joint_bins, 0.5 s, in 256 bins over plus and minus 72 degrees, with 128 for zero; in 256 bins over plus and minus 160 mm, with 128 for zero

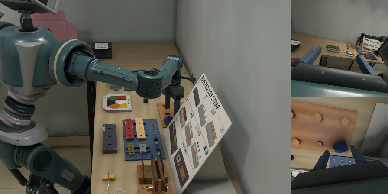R joints 61 84 -66 106 -94 86 49, 382 -444 66, 0 0 -100, -47 -88 0, 67. L joints -20 39 60 117 131 -85 132, 307 377 263, 55 -83 -7, -83 -56 3, 110. Torso joints 320. Base. Camera -1019 -1356 882, 73 55 -41, 60 -80 1

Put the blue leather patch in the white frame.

126 128 127 127 128 125 127 155 128 128 128 128 128 128 128 255 128 128 128 128
